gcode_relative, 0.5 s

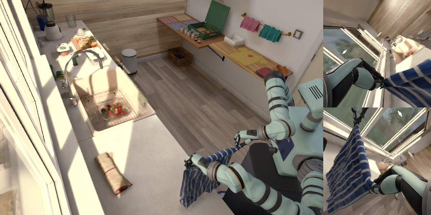R 360 151 1304, 13 -4 -99, 94 -31 14, 0, tips 14 32 106, 18 44 106, 3 40 106. L 586 318 1348, 36 -23 -90, -76 50 -43, 0, tips 11 -31 105, 18 -40 105, 4 -40 106. Base. Camera 683 792 2063, 4 -74 -67, -99 -11 6

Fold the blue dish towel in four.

T1 G91 G1 X20.9 Y-27.8 Z-28.0
T2 G91 G1 X20.9 Y-28.5 Z-28.1 A0.4 B0.5 C0.0 S0.0
